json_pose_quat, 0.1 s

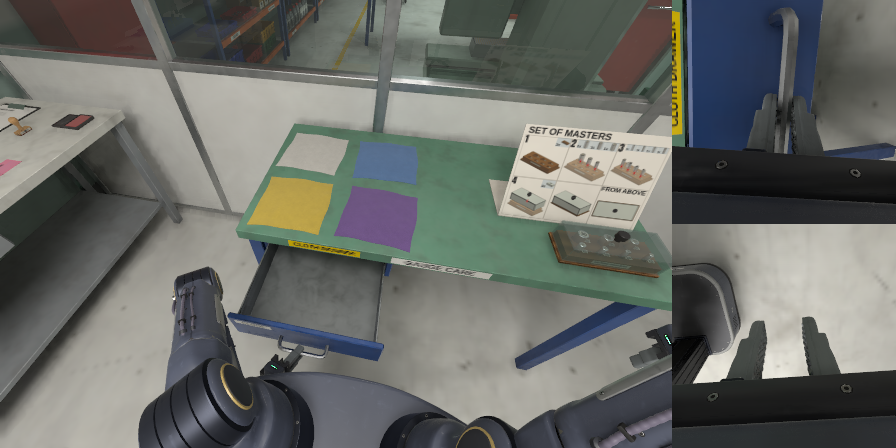R 292 -555 1002, 0 0 -100, -1 -100 0, 31. L 262 159 728, 85 -35 -39, -42 1 -91, 12. Base. Head 10 50. Camera 48 13 1586, 63 11 -77, 17 -98 0
{"right": {"position": [0.292, -0.555, 1.002], "rotation": [0.001, -1.000, 0.003, 0.000], "gripper": 0.031}, "left": {"position": [0.262, 0.159, 0.728], "rotation": [0.273, -0.517, 0.656, -0.478], "gripper": 0.012}, "base": [0.000, 0.000, 0.000], "head": [0.174, 0.873]}

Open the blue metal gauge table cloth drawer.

{"right": {"position": [0.292, -0.556, 1.002], "rotation": [0.000, -1.000, 0.003, 0.000]}, "left": {"position": [0.261, 0.159, 0.728], "rotation": [0.272, -0.517, 0.656, -0.478], "gripper": 0.000}}
